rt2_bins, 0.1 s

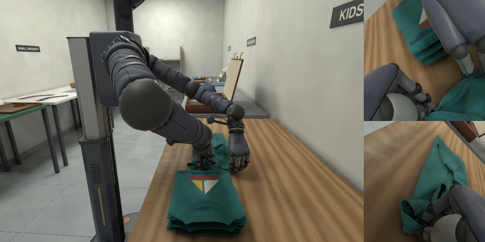R 318 -186 23, 7 9 -99, 19 98 10, 0, tips 14 44 124, 22 53 126, 5 50 126, -13 48 122, -28 50 110. L 446 -211 23, 1 5 -100, 19 98 5, 0, tips 13 -47 123, 21 -49 125, 5 -51 127, -12 -48 122, -28 -50 109. Base. Camera 181 -907 443, 9 95 -29, 99 -10 -2

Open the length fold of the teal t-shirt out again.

0 128 127 128 128 128 128 235 127 116 131 128 135 129 128 134 129 128 133 128 128 132 128 128 126 128 128 128 128 236 127 140 131 129 120 130 128 122 129 128 124 128 128 124 128 128 128 128
